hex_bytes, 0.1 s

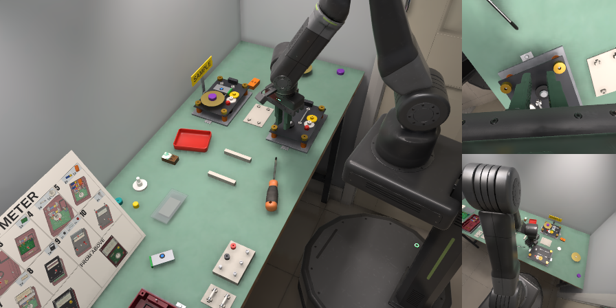R 114 859 920, 0 100 0, -68 0 73, 21. Base. Camera 947, -4 73 68, 100 5 0

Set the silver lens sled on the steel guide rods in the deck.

95C7FF7F48008086809A2800800800
